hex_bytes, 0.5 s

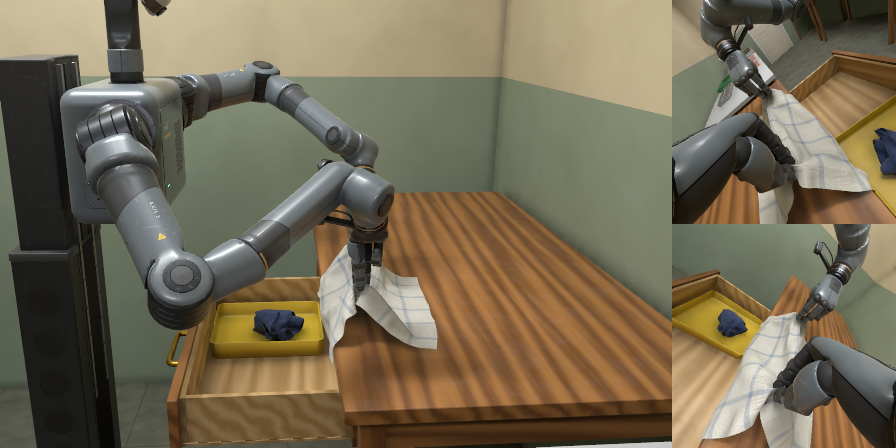R 50 469 1193, 0 100 0, 8 0 100, 0, tips 16 37 123, 24 49 125, 6 48 123, -14 43 56. L 51 470 1431, 1 100 0, -8 0 100, 0, tips 16 -36 123, 24 -49 125, 6 -46 124, -14 -43 56. Base. Camera 1376, 0 29 96, 100 -1 0

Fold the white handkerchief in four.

8CA7C945D8137F2758FFF8008008008008008008008008008008008009988184618017F670CFFF800800800800800800800800800800800800800800800
